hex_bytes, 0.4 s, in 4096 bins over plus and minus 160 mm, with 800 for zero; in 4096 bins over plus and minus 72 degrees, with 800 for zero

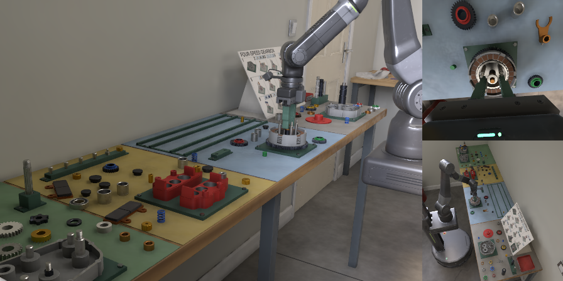R 259 351 1451, 0 100 0, 55 0 84, 30. Base. Camera 1283, 1 27 96, 100 -3 0

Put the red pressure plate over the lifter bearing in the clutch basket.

80480A74A800800800BB4800800800
